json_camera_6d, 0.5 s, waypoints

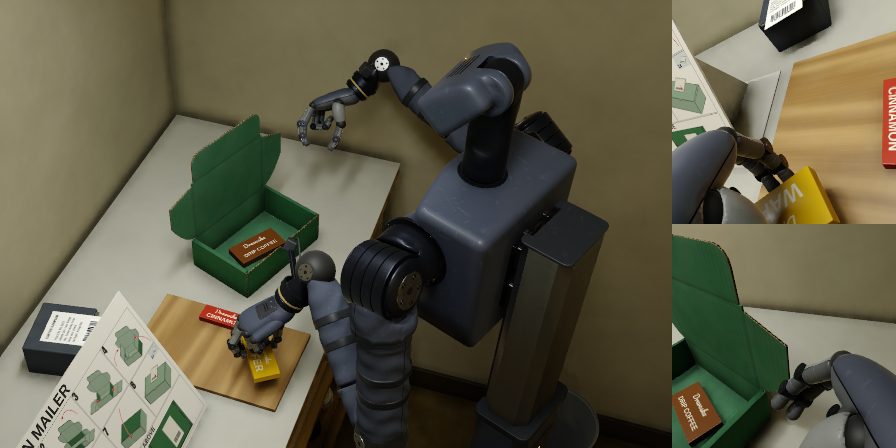R -38 -183 2125, -21 98 6, -96 -22 18, 42, tips 15 18 124, 24 75 126, 6 76 126, -10 41 66, -21 40 59. L -149 234 1827, -4 73 68, 95 -17 24, 45, tips 15 -18 124, 24 -77 125, 6 -77 125, -10 -43 56, -22 -42 51. Base. Camera 1486, 4 -73 -68
{"right": {"position": [-0.038, -0.183, 2.125], "rotation": [-0.187, 0.023, -0.982, -0.960, -0.217, 0.177], "gripper": 0.042, "thumb": [0.015, 0.018, 0.124], "index": [0.024, 0.075, 0.126], "middle": [0.006, 0.076, 0.126], "ring": [-0.010, 0.041, 0.066], "little": [-0.021, 0.040, 0.059]}, "left": {"position": [-0.149, 0.234, 1.827], "rotation": [-0.295, -0.660, 0.691, 0.954, -0.172, 0.244], "gripper": 0.045, "thumb": [0.015, -0.018, 0.124], "index": [0.024, -0.077, 0.125], "middle": [0.006, -0.077, 0.125], "ring": [-0.010, -0.043, 0.056], "little": [-0.022, -0.042, 0.051]}, "base": [0.000, 0.000, 0.000]}

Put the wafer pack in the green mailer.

{"right": {"position": [-0.038, -0.183, 2.125], "rotation": [-0.187, 0.023, -0.982, -0.960, -0.217, 0.177], "gripper": 0.042, "thumb": [0.015, 0.018, 0.124], "index": [0.024, 0.076, 0.126], "middle": [0.006, 0.076, 0.126], "ring": [-0.010, 0.041, 0.065], "little": [-0.021, 0.040, 0.059]}, "left": {"position": [-0.149, 0.195, 1.816], "rotation": [-0.243, -0.668, 0.704, 0.969, -0.136, 0.205], "gripper": 0.030, "thumb": [0.016, -0.035, 0.121], "index": [0.023, -0.068, 0.124], "middle": [0.007, -0.070, 0.123], "ring": [-0.010, -0.043, 0.056], "little": [-0.021, -0.041, 0.051]}, "base": [0.000, 0.000, 0.000]}
